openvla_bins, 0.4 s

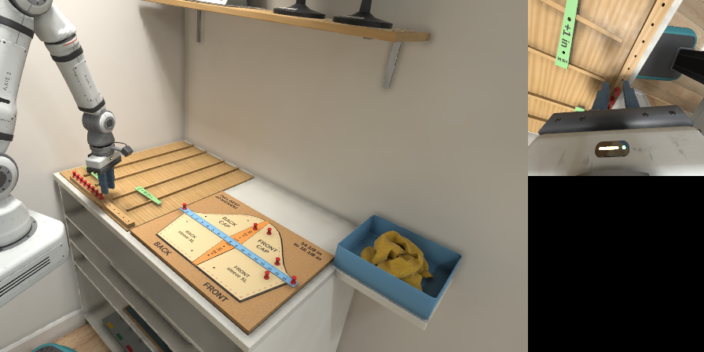R -503 37 1120, -8 89 45, -19 43 -88, 25. Base. Camera 665, 10 -89 -45

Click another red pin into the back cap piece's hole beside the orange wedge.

112 130 131 128 127 130 57 128 128 128
